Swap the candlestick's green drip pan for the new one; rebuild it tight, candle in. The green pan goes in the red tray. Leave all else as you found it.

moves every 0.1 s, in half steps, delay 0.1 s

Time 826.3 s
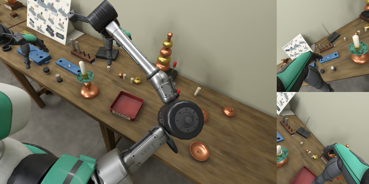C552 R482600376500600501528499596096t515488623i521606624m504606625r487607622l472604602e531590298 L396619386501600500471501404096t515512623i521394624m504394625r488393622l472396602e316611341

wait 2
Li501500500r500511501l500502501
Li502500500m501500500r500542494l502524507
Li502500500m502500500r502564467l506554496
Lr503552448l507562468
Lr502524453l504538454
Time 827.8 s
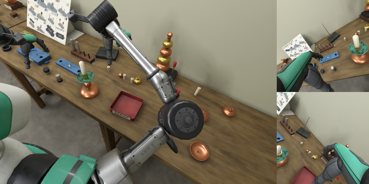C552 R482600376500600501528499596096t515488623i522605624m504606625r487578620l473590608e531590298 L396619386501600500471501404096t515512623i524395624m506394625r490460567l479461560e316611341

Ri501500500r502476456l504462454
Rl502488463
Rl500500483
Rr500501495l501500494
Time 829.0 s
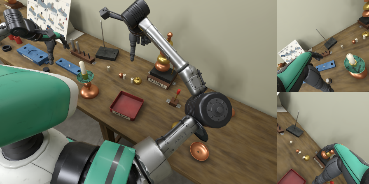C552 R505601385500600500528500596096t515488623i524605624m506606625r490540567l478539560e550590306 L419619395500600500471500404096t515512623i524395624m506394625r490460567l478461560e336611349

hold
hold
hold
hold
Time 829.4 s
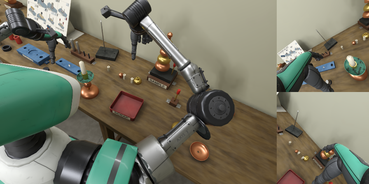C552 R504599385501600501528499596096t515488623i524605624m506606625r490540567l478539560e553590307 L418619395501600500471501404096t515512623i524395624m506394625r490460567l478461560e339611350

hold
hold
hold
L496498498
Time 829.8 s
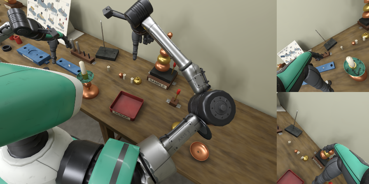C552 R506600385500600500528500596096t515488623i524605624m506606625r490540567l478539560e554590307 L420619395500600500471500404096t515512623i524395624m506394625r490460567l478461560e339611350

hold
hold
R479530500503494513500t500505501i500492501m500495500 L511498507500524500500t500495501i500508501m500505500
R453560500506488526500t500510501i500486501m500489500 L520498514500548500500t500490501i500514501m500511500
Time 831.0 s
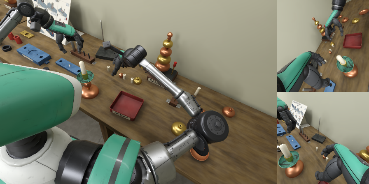C552 R478632386454588505506498600057t515512624i524583626m506584625r490540566l478539560e559612303 L431617401500600499405500469047t515484624i524423626m506421625r490460567l478461560e348615357

R436584502507484536500t500497500i500502500m500499500 L531494490500572500500t500493499i499506499m500505499r500499499l501499499
R436584502507486536500r500500501 L528492484500572500500t500499500i500501500m500502500e556492529
R439580502507486533500m500502500 L524492479500572500500t499500500i500499500e553490526
R447568503508488528500t500498500e484550500 L519492476500572500500t500502500e556490523
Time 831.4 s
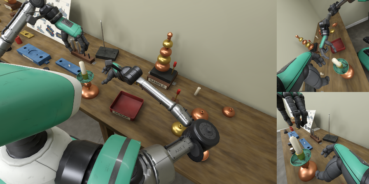C552 R464648386433574503497493600055t515512624i523583625m506582625r490540566l479539560e558625301 L437616399500600499402500520040t515480624i524426625m506425625r490460566l479461559e359616363

R467544502504494517500e488528502 L516496473500572500500t500501500e551484520
Re496508501 L515494471500574500500e539466515
R500502500501500502500 L511496467500572500500e526454509
L510494465500570500500e524452506
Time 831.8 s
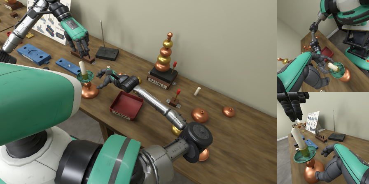C552 R458655387425567502493490599057t515511624i523583625m506583625r490540566l479539560e556632301 L440615393500600500424500566043t515482624i524424625m506425625r490459566l479460559e369612367

L508494469500562500500e526452506
R500500500 L506496476498552501500e524462503
L504498486500530500500e515480503
L502500496500512500500e506492500
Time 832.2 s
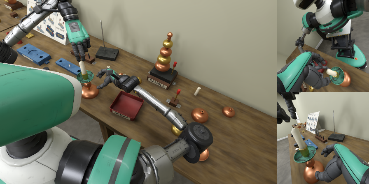C552 R458655387425567502493489599057t515511624i523583625m506583625r490540566l479539560e556632301 L442614387500600500457500590043t515482624i524424625m506425625r490459566l479460559e374602368

hold
hold
hold
R483516499 L503522500t500497500i500502500m500501500e489498496
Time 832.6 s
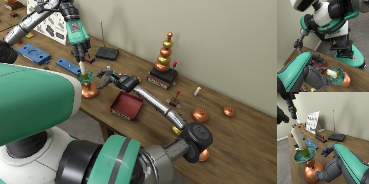C552 R458655387425567502493489599057t515511624i523583625m506583625r490540566l479539560e556632301 L442614387500600500459500591043t515482624i524424625m506425625r490459566l479460559e375601369

R466532500 L504550502t501488498i499506499m500506498r500500499l500500499e483506496
R454542502 L501568502t500496500i500502500m500502500r500501500l500501500e482520497
R454542502 L500574500t500502500r500500501e483530499
R456540501 L500574500r500500501
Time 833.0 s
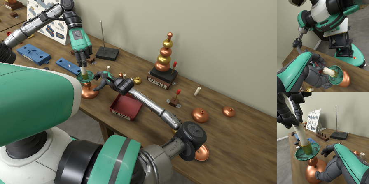C552 R452661387425567502493489599057t515511624i523583625m506583625r490540566l479539560e553635304 L442624388499600500459500591032t515475623i523428625m506428625r490460565l479461559e372603368

R460534500 L500572500
R476518499 L499566498
R490508498 L499558498
L500534497
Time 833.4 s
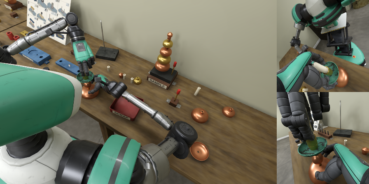C552 R445667388425567502493489599057t515511624i523583625m506583625r490540566l479539560e548641307 L442639388499600500458500591039t515480624i524427625m506427625r490460566l479461559e369610368

L502512499
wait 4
L500498500
hold
hold
hold
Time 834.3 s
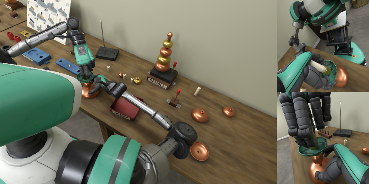C552 R445667387425567502493489599057t515511624i523583625m506583625r490540566l479539560e548641306 L443641388500600500458500591039t515480624i524427625m506427625r490460566l479461559e369612367

R500502500
R501508502
R502516499
R502520499
R500520500
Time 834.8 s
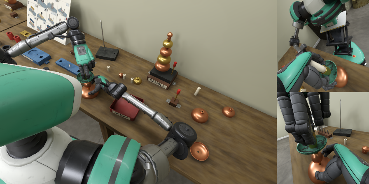C552 R445669387425566502493489599057t515511624i523583625m506583625r490540566l479539560e548642306 L443641388500600500458500591039t515480624i524427625m506427625r490460566l479461559e369612367

R500518500t499500500
R499518498
Rt497500500
R498516501t496500500
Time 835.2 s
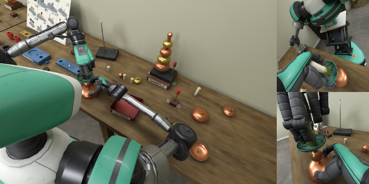C552 R445670387425566503493488599058t518510624i523583625m508584625r490540566l479539560e547642306 L443641387500600500458499591039t515480624i524427625m506427625r490460566l479461559e369612367

Rt495501500m498499501
hold
Rt494501500m497499502 Lt500498501i500503500m500503500
R497518500 Lt500495501i500505500m500505500
Rt493502500 L500500503499498498500i500505500
R497518500 Lt500494500i500505500m500505500
R497516500t493502500m497500501 L500500503500498500500t500494500i500505500m500505500
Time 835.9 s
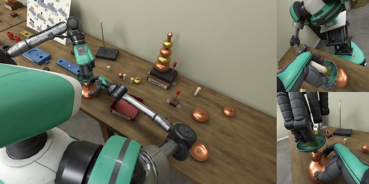C552 R445670387425566503493488599058t517510625i523583625m507583625r490540566l479539560e547643306 L443641387500600500458500591031t515477625i524431625m506431625r490460566l479461559e369612367

Rt492502499 L500500503500498500500t500494500i500505500m500505500
Rt492503499 L500500503500498500500t500499500i500501500m500505500
L500500503500496500500t500495498i500503499m500502499
R500516500 L500500503500490500500t501488496i499506498m500504497r500500498l500499498
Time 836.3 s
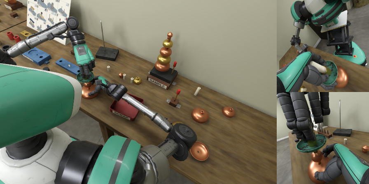C552 R445670387425566503494488599058t516510624i523583625m506583625r490540566l479539560e547643306 L443641387500600500457500590024t515473625i524434626m506435626r490460566l479461559e368612367

Rt492503499 L500500503500472500500t501483495i499508498m500506497r500500497l501500497e474496491
L498500501500450500500t501487497i499506498m500505498
L498500501500420500500t502488497i499507498r500500497l501499497
Rt492504500 L498500501500404500500t503488497r500500497l501499497e421496462
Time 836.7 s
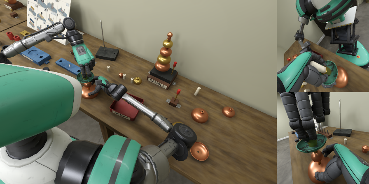C552 R445670387425566503494488599058t516510624i523583625m506583625r490540566l479539560e547643306 L443641387500600500441500580021t514472624i524435625m506436625r490460563l479461557e364611366

L500500500502416499500t504485496m500505498
L501500502502442499500t504484496i498508498m500506498r500500497l500500498
Rt492504499 L501500502499458498500t505482495m500507498l500500498
Rm499499501 L501500502500462500500r500499497
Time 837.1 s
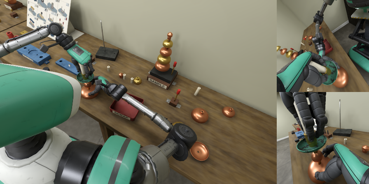C552 R445670387425566503494488599058t515510625i523583625m506583625r490540566l479539560e547642306 L443641387500600500407500537021t514472624i524435625m506436625r490460560l479460554e351611359

L501500502500462500500m500506498l500499498
L502500499500456500500
Rt492505499 L500500500500432500500e469484476
L503500500501408502500r500499499l500499499
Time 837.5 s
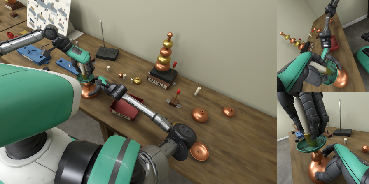C552 R445670387425566503494488599058t515510624i523583625m506583625r490540566l479539560e547643305 L442641388500600500400500510021t515472624i524435625m506437625r490459557l479459552e346610356

L503500500501394502500
L503500500502390499500
Rt492505499 L503500500502386499500r499499499
L504500502501384502500e541480533
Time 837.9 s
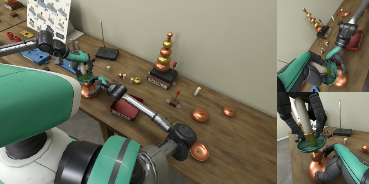C552 R445670387425566503494488599058t515510624i523583625m506583625r490540566l479539560e547643306 L442641387500600499417499444021t514472624i524435625m506437625r490458557l478458551e341607352

L504498502501382502500
Rt491506499 L504498502501382502500e586476555
L504498505503382503500e602472555
Rm499499500 L504498505501384504500e607450546
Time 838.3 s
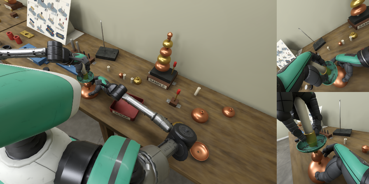C552 R445670387425566503494488599058t515510624i523583625m506583626r490540566l479539560e547643306 L442641387501600499483499401021t514472624i524435625m506436625r490458556l478458551e352603360

L504498505501384504500e607424530
Re497504503 L502498506503382503500e605410513
L502498506503382503500t506482495i499509498r500499500e601406498
Rm499497501 L501498507500382503500e596412487
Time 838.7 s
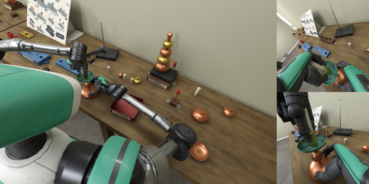C552 R445670387425566503494488599058t515511624i523583625m506584625r490540566l479539560e547642306 L443641387501600499559499419021t514472624i524435625m506436625r490458556l478458551e372590366

R500516503 L500498506500382503500e590418476
L500498506500382503500e582434473
L499496508501404502500e560456478
Rm499496500 L499498508500436500500e544464478
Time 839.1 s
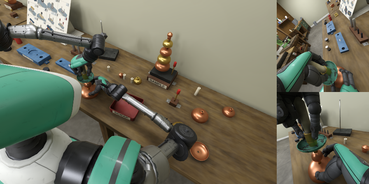C552 R445670387425566503494488599058t515511624i523583625m506584626r490540566l479539560e547643306 L443641387500600500599500488021t515472624i524435626m506436625r490457556l478458551e390575362

L498498507500466500500e527472482
hold
hold
hold
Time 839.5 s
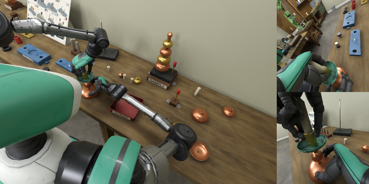C552 R445670387425566503494488599058t515511624i523583625m506584626r490540566l479539560e547642306 L443641387500600500598500518021t515471624i524436626m506436625r490457556l478458551e396569359

Rm499496500 L500498503500502500500t505485496i498507497e505492493
L500498500500508500500t502494499i499503499m500503499e508484488
Rm499495500 L500498500498522501500t500501500i500499500m500499500e509476482
L501498502498542501500t499501500
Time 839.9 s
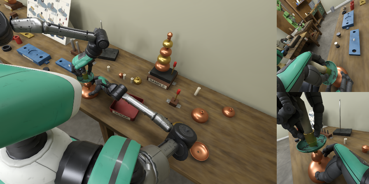C552 R445670387425566503494489599058t515510624i523583625m506584625r490540566l479539560e547643306 L443641387500600500599500515022t516472625i524435626m506436625r490457556l478458551e396568358

L501498502500574500500t499501500i500499500m500498500
L500500503499600498500t499502500i500498500m500498500
L500500503499614498500t499504500i500496500m500496500
L501500502499616498500t500505500i500495500m500494500r500500503l500501501
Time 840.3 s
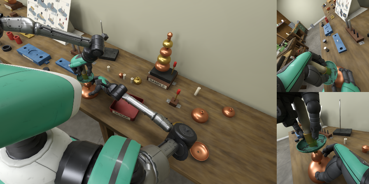C552 R445670387425566503494489599058t515510624i523583625m506583625r490540566l479539560e547642306 L443641387500600500592500461027t515474625i524432626m506433626r490457556l478458551e392564355

L500500500500616500500r500501504l500502505
Rt492507499 L500500500500616500500i499499500m500498500r500502507l500502504e402506483
L500502500500616500500l501501506
L498502501499616498500r500500503
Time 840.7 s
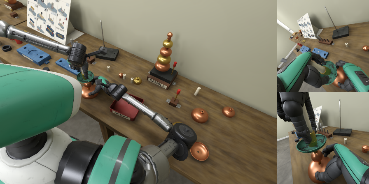C552 R445670387425566503494489599058t515510624i523583625m506584625r490540566l479539560e547642306 L443641386500600500534500406035t515478625i524428626m506428626r490459562l478460555e375563353

Rm499495499 L500502503499616498500r500500502l501500504e378574488
Rm499494499 L500502503499614498500r500500502l500500502
L498502504499608498500r500501502
L498502504499604498500
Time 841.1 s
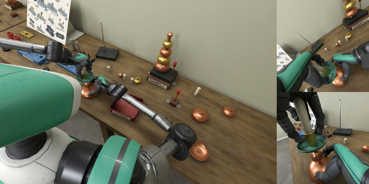C552 R445670387425566503493489599058t515510624i523583625m506584625r490540566l479539560e547642306 L443641386499600500456500410035t515478625i523428626m506428626r490459565l479461559e352575350

L498502504499598498500
L498502504499594498500e474560504
L500502506497594497500e490562516
L497504505496598498500e509570532
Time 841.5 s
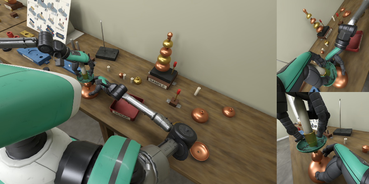C552 R445670387425566502493489599058t515510624i523583625m506584625r490540566l479539560e547642306 L443641386499600501409500459035t515478625i523428626m506428626r490460566l478461559e342587348

Rm499493500 L498502504497604500500
Rt492508500 L500504503497610500500
L501500504497614500500
L500502503497618500500e581508552
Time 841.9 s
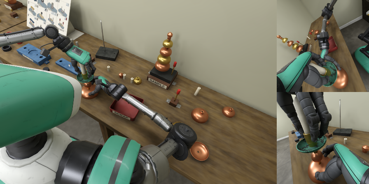C552 R445670387425566503493489599058t515510625i523583625m506583625r490540566l479539560e547642306 L443641387500600500405500530035t515479625i523428626m506428626r490460566l478461559e347597355

Rt492508499 L500502503499618498500
Rt495504499i500499500m499495499 L500502503500618500500
Rt499507499i500496500m500495499r500500499l500500499 L500502503498616501500e605490537
Rt500507499r500500497l500500498 L500500503500616503500
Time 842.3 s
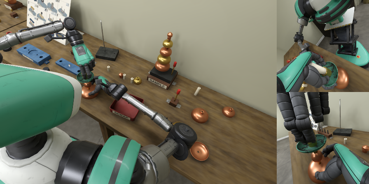C552 R445670387425566502493489599058t515510625i523583625m507583625r490540566l479539560e547642306 L443641386501600500457500590035t515479625i523428626m506428626r490460566l478461559e364599365

R499514498m499496500l500500497 L500498503500616503500e596478518
Rt499507500r500500497 L500502503500618503500e586462506
R497514500r500500497l501501497 L498500504500612503500e577426492
Rt498505500i500501500 L497498503500588503500e557426483
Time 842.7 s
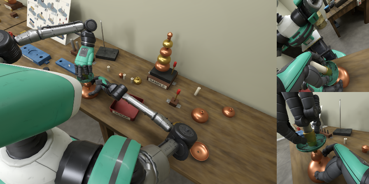C552 R446670387425566502493488599056t517511624i523579625m508584625r490540563l479539557e548642306 L444641386501600499536500593035t515479625i523428626m506428626r490460566l478461559e382595369

Rt498503500m498497500r500501498 L497498503501558502500e535448486
Rt498502500i500502500l500501499 L497502503500528500500
Rt498501500m498497500
Rt498501500r500500501l500500501
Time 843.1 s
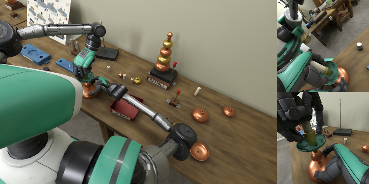C552 R446670387425566502493488599057t517511625i523581625m508584625r490541560l479540555e548643306 L443641386500600499566500575035t515479625i523428626m506428626r490460566l478461559e390584366

Rt498501500i500501500
Rt498501500m498498500r500500502l500499502
Rt498500500i500501500
Rr500500502
R497514500l501500501 L498502504
Rt498503500i500499500
Rt498506500i500498500m498496500r500500498l500500499 L500502503
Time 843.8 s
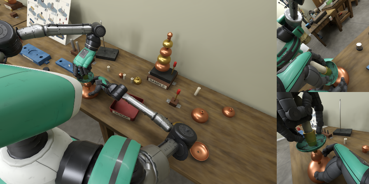C552 R445670387425566503493488599058t517509625i523582625m508583625r490541563l479540557e548643306 L443641387500600500566500575035t515479625i523428626m506428626r490460566l478461559e390585366

Rt498507500r500500497l500500498
R497516500i500498500
Rt498506500i500499500r500500497l501501498
Rt498504500i500501500m498497500r500501498l500501498 Lt500494500i500507500m500505500
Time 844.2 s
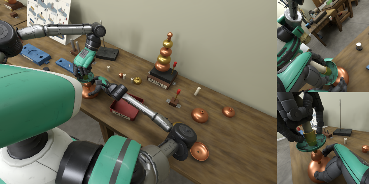C552 R445670387425566503493488599057t517510625i523580625m508584625r490541561l479540555e548643306 L443641387500600500566500575035t515479625i523428626m506428626r490460566l478461559e390585366

Rt498503500r500501499l500501499 L498500504
Rt498502500i500502500r500500501l500500501 L500500506500498500500t500494500i500507500m500505500
Rm498498501r500500502 Lt500495500i500502499m500506500
Rl500499502 L500502503500498500500t500495500
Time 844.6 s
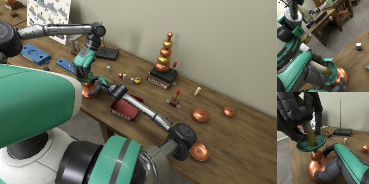C552 R445670387425566503493488599058t517510625i523581625m508584625r490541560l478541554e548643306 L443641387500600500565500576025t515473625i524433626m506433626r490460566l478461559e390585366

Rt498504500i500499500m498497501 Lt500499500i500505499m500501500
Rt498505500m498496500l501500500 L500502503500496500500t500493498i499508499m500503498r500500499l501500499
Rr500500499l501501499 L500500503500494500500t501487496i499510498m500505497r500500497l501500497
L500500503500482500500m500506497
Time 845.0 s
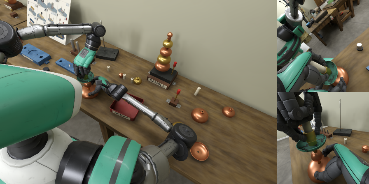C552 R445670387425566503493488599057t517510625i523581625m508584625r490541561l479540556e548643306 L443641387500600500564500577022t515472625i524434626m506435626r490460565l479461559e390585366

Rt498504500m498497500l500500499 L500500503500462500500i499510497r500500497e489498499
Rt498503500i500501500 L498502501500436500500t502487496r500500497l500500498
L498500501500410500500m500506498l501500498e452500496
Rr500500501l500500501 L498502501500392500500t502486496r500500497l501499498
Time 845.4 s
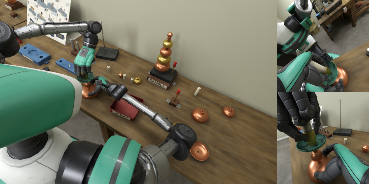C552 R445670387425566503493488599058t517510625i523581625m508584625r490541560l479540554e548643306 L443641387500600500536500593021t515471624i525435626m506435625r490460561l479461556e388585366

L500502503500386500500r500499497l500499498
Rt498505500i500499500r499500500 L500502500502386499500t502485496l500500498e401518485
Rt498506500m498496501r499500499l500500499 L500502500502386499500t503483495i497510497m500506498r500499497l500500498
Ri500498500r500501498l500500498 L500500500500384500500t503482495l500499498
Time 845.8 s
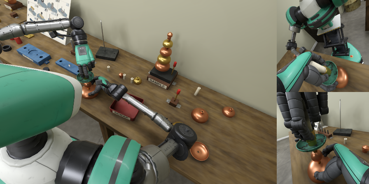C552 R445670387425566503493488599058t517510625i523581625m508584625r490541561l478540555e548643306 L443641387499600501459499591021t515472624i525436626m506436625r490459558l479460553e372587365

Ri500499500 L500502500500384500500r500499498
Rt498505500 L503502500500386500500
Rt498504500i500501500m498497500 L503502500502386499500e428480446
Rt498503500m499498500r500499501l501500501 L503500500502390499500r499499499
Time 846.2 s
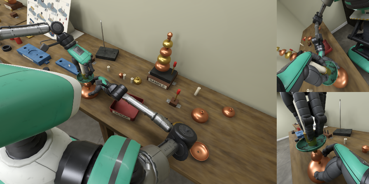C552 R445670387425566503493488599057t517510625i523580625m508583625r490542559l478540553e547642306 L443641387499600500406499534021t515473625i524436625m506437625r490458556l478459551e353587357

Ri500502500 L502500499502398499500e463458450
Rt498505500i500501500m498497500 L503500500500406500500
Rt498507499i500499500m498496500 L503500500500412500500
Ri500498500r499500499l500500499 L503502500501416502500e510462484
